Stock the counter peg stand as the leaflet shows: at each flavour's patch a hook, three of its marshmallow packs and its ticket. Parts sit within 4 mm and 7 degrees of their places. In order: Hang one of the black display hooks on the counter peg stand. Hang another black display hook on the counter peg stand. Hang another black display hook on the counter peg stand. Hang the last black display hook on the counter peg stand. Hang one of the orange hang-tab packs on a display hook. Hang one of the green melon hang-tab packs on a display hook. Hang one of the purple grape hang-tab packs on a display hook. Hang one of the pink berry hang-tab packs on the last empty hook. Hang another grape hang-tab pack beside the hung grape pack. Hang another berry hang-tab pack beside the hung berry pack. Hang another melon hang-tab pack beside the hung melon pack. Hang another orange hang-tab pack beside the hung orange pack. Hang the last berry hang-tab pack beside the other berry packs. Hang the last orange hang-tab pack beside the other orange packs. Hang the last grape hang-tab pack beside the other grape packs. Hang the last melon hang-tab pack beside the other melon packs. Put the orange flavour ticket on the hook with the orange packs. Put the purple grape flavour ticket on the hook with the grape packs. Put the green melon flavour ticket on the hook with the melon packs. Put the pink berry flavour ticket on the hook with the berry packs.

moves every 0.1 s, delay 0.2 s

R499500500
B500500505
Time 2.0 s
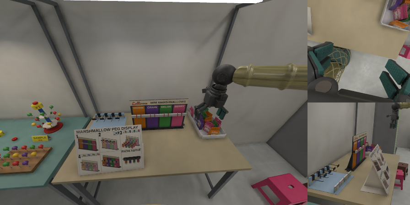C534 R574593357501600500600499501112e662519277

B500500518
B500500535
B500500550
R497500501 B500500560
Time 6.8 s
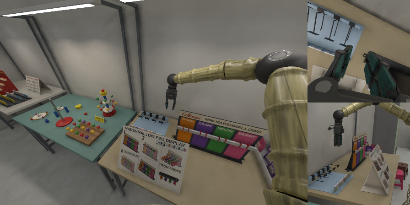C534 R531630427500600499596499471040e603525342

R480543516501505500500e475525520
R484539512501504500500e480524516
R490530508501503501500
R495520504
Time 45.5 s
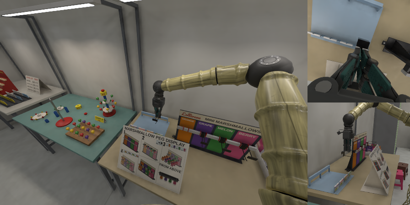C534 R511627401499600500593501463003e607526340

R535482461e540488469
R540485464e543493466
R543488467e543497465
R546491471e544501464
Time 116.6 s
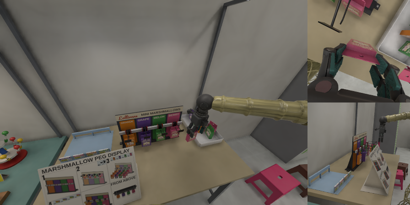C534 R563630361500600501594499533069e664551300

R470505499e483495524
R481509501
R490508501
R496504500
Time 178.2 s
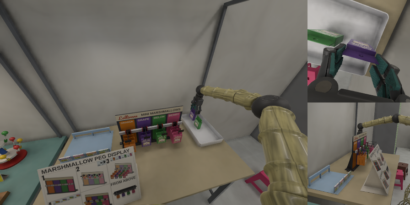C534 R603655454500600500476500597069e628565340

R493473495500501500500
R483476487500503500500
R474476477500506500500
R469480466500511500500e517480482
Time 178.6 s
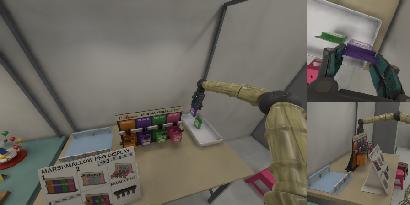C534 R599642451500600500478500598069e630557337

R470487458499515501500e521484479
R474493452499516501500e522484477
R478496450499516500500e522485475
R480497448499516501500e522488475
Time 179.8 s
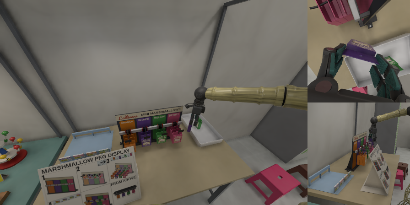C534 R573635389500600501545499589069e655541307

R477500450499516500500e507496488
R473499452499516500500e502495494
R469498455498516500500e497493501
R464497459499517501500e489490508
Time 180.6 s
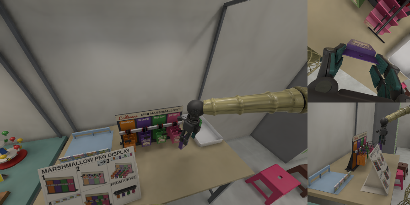C534 R547634351501600501582499557069e651533308

R446494489499516501500e454481535
R445494494499516501500e449482535
R444494498500515500500e447483534
R443495499500512501500e446485531
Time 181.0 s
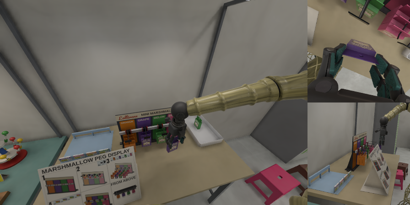C534 R525631345501600500593499536069e632523322

R445497500500507501500e448488528
R449500499500503501500e450492525
R454503500e456498522
R467506500e468502516
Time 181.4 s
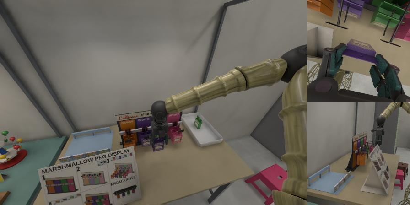C534 R502630345501600500597499524069e609517335

R480506500e480502510
R490504500500500501500e491503506
hold
hold
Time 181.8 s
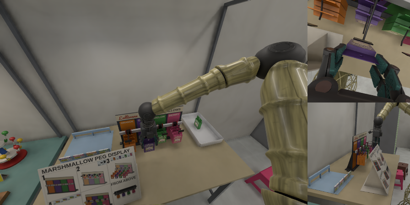C534 R492632344500600500597500524069e599518340

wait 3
R500500500
R501500500
hold
hold
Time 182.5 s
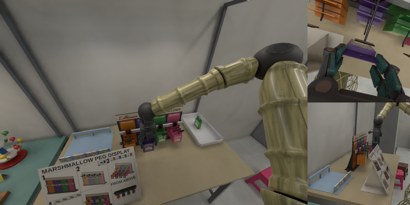C534 R492632344500600500597500524069e599518340

hold
R498509502
R497517505
R497522507e492513510
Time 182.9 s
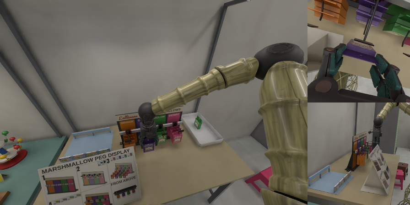C534 R492634345500600500597500524069e598519340

R497523508e493514510
R498521508e493512509
R498515509501500500500e494508506
R497510510e495507505
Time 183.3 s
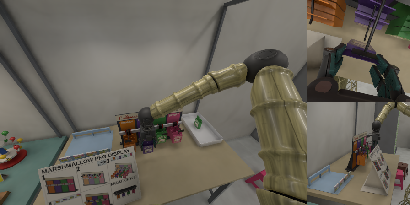C534 R490644348500600500597500524069e595524344

R497507511e496507504
R497505512e497504503
R498504511e498505503
R497503511
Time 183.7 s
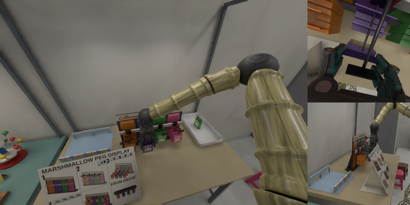C534 R489647353500600500597500524069e593527346

R497503511
R497503509
R498502508
R499500505
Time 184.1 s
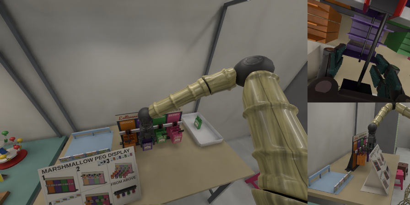C534 R488649357500600500597500524069e592529347

hold
hold
hold
R499500500500500500513
hold
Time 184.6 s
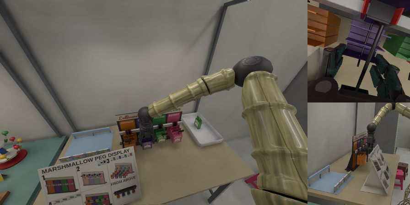C534 R488649359500600500597500524069e592529348

hold
hold
R500495498
R501487497e505495496
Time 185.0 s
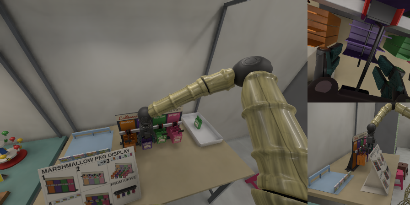C534 R488649359500600500597500524082e591529348

R501479497e507492494
R501475498e507488492
R502468500e509485489
R504458503e514482485
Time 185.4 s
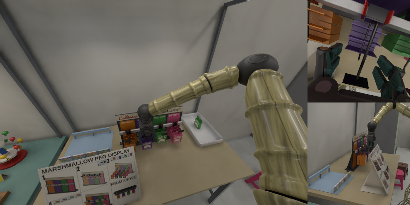C534 R488641358500600501597500524082e594525345

R511458506500499500500e519483483
R521466509500498500500e526489483
R533478512499494500500e535498483
R543488514499489500500e543507482
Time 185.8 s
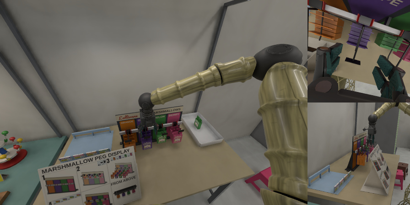C534 R493624361500600501597500525082e603518338

R550494515500485500497e548512480
R551496514500483499500e547513479
R551498513500482499500e542515479
R550500513500482499500e541516478
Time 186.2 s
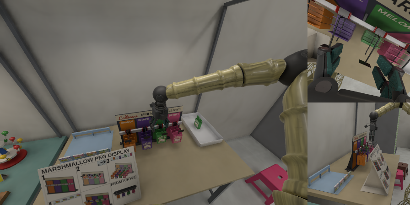C534 R514620367499600500589500545079e622523330

R550501515500482499500e538517478
R550502517500483499500e535517478
R548505519500483500500e531517479
R546507521501482500500e526517482
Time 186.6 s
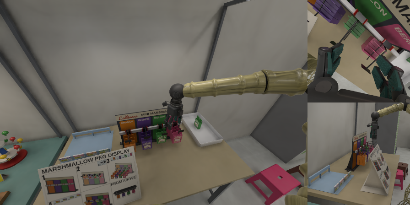C534 R536621374500600500574500567079e640531320

R546508524501482499500e523519485
R544509525500483499500
R543512528500483499500
R541513529501482499500
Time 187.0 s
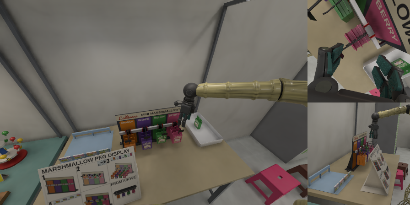C534 R556624384499600500553501585079e650539312

R539514530501482499500e509516496
R538516532501482500500e507517499
R537517533501483500500e504516502
R536517534501483499500e501514505
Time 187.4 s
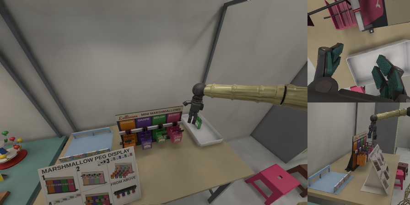C534 R574631397499600499529501596079e654545311

R535518534501482499500
R534519534501482499500
R534520533501483500500
R534521534501483500500e495516511
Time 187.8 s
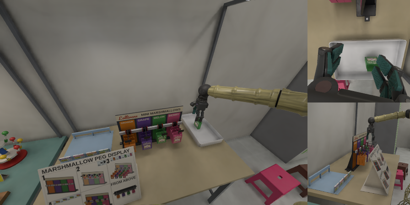C534 R590639412500600499502501600079e654551313

R532521532501485499500e493517513
R529523529501488499500
R522520524501493499500
R513515515501497499500
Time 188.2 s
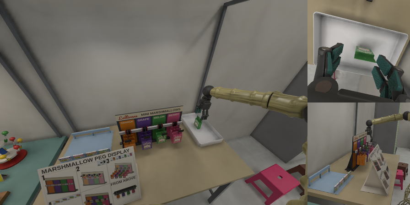C534 R605649425500600499480501598079e651558319

R505509508
R500504503
R498500501501500500500
hold
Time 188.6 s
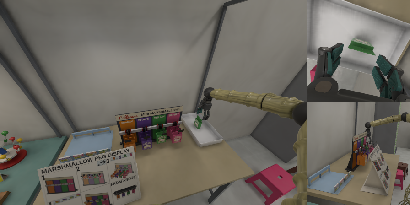C534 R609654430500600499477501597079e649560321

hold
hold
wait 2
R499498499
hold
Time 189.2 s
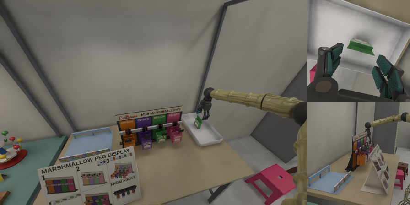C534 R609654430500600500477500597079e649560321

R499499500
hold
R499501500
R499506500
R499513501
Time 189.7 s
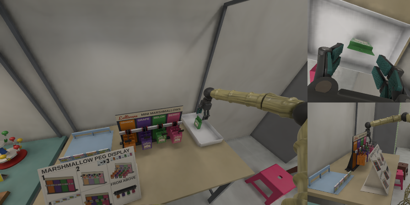C534 R609653430500600500477500597079e649560321

R499518501e499510503
R500519501
R500516500
R499511500501499500488
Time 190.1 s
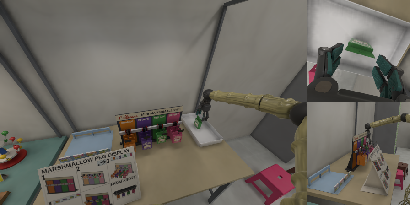C534 R609660430500600499477501597079e648564323

R499506499
R500501499500500500500
hold
R499499500
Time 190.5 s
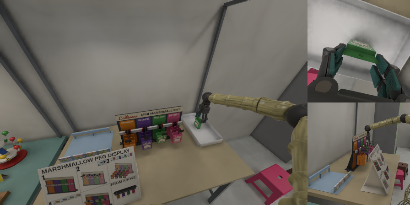C534 R609664430500600500476500597069e648565323

R499489500
R499477500
R499466499e504488493
R499461499e504487493
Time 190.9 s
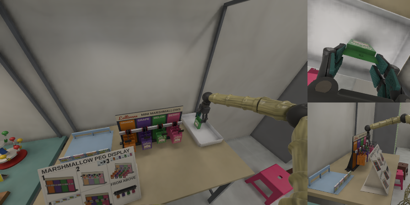C534 R608661430500600500476500597069e648563322

R498468497e503488494
R495478493500501500500e503490495
R487484482499505500500e508491488
R479484470500510500500e511489485
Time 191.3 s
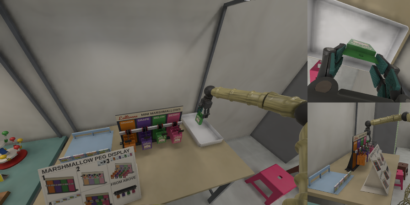C534 R608647429500600500477500597069e650558319

R474488460500515500500e514491481
R471491456500520500500e514491480
R470495455499522500500e512493482
R469497455499522500500e510494484
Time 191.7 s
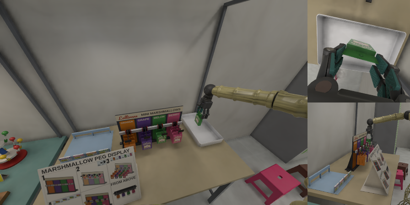C534 R599641416500600501494499600069e656553311

R469497455499522501500e509494485
R468496455499522501500e508495487
R469495455499523501500
R468496455499523500500
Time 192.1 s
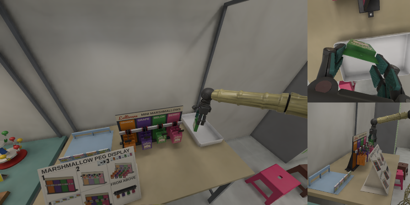C534 R586639396500600501527499596069e661551304

R467496456499522500500e502494494
R467495456499522501500e500494496
R467494457499522501500e499493498
R465494459499523501500e495492503
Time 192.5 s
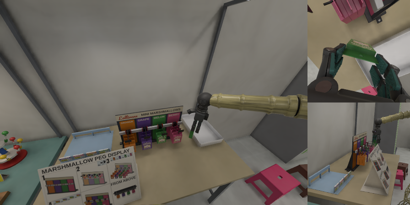C534 R573637377501600501558499582069e662547301

R462494462499523500500e491489509
R458493465499522500500e484485516
R454491473499522501500e476482523
R450491479499522501500e470480529
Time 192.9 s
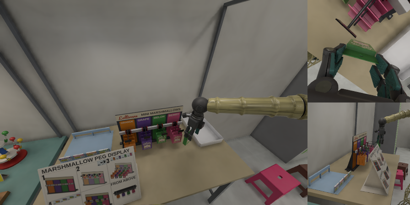C534 R557635359501600501582499557069e658542304

R448490488499520500500e463479534
R448491496499516500500e458480536
R452495500500509501500e461485532
R460500501500503501500e466491527
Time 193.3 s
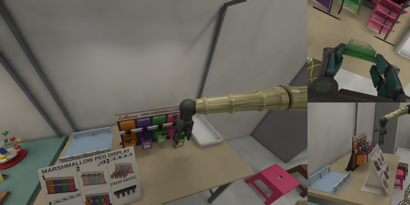C534 R536631352501600500595499530069e642533318

R472505501e475499521
R482508501e484502514
hold
R497501500
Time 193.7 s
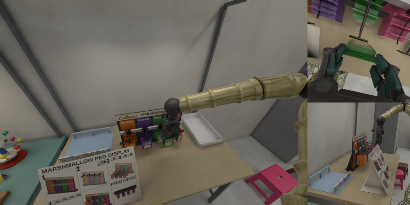C534 R521632352501600500597499525069e631531328

hold
hold
hold
R500500500
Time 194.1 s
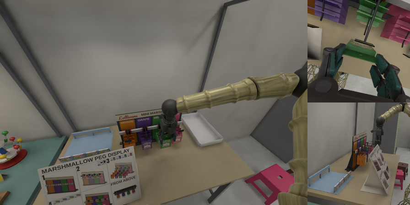C534 R520632352500600500597500525069e630531328

R501500500
hold
R500500500
hold
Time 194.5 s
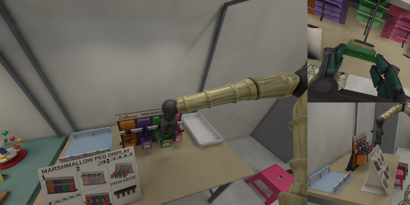C534 R520632352500600500597500525069e630531328

hold
R499510502
R498520505501501500500
R497526508e492513512
R496525510e491515513
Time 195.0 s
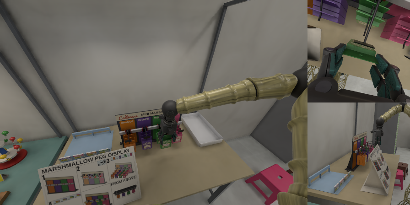C534 R520637353500600501597500524069e629532330

R497519510e493511510
R497512511e494507507
R497508512e496505505
R497506512e495504505
